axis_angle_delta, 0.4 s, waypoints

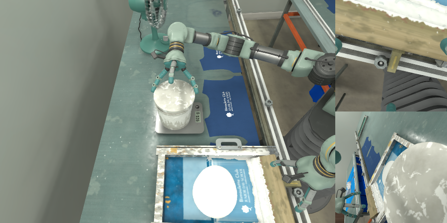R 516 -570 220, 71 60 -37, -29 -23 -93, 142, tips 0 -82 144, 87 44 136, -87 44 136. L 447 -69 102, 0 0 -100, 0 -100 0, 142, tips 0 82 147, 71 -41 147, -71 -41 147. Camera 830 -204 775, -34 -45 -82, -73 68 -7

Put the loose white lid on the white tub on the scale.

right position: 0.1 -0.1 -0.2; thumb: 0.0 -0.1 -0.1; index: -1.8 -0.4 0.8; middle: 1.7 -0.4 0.8
left position: 0.0 0.0 0.0
